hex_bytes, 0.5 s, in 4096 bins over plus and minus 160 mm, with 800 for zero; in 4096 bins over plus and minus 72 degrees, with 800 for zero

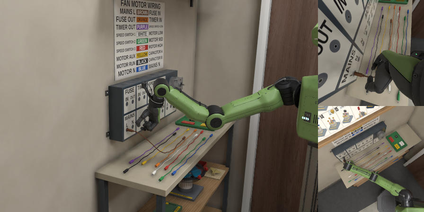R -79 477 1398, -65 72 -25, 40 60 70, 11, tips 17 29 106, 18 66 108, 6 44 74, -10 41 66. Base. Camera 647, 1 25 97, 100 -2 0

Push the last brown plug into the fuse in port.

8429D16897F58065DBE2E800800800800800800800800800800800800800800800
